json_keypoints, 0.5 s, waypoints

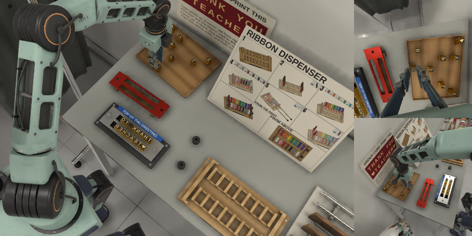R 536 261 67, 0 0 -100, 93 35 0, 22. Camera 171 -299 1129, 25 30 -92, 81 -59 3
{"arm": {"points": [536.2, 261.1, 186.9, 516.2, 253.2, 66.9, 555.8, 268.2, 66.8]}}

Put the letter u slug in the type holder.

{"arm": {"points": [536.4, 260.5, 161.3, 517.2, 253.0, 41.2, 556.7, 268.1, 41.4]}}
